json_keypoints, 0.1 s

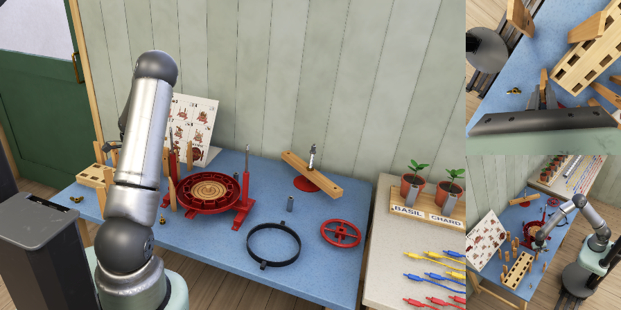R 448 297 122, 0 0 -100, 73 69 0, 9. Base. Camera -349 -397 832, 79 33 -51, 40 -92 2
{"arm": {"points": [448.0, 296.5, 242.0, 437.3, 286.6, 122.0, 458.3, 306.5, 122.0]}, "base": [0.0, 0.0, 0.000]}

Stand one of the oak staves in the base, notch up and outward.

{"arm": {"points": [448.0, 296.5, 254.0, 440.6, 289.7, 134.0, 455.1, 303.5, 134.0]}, "base": [0.0, 0.1, 0.000]}
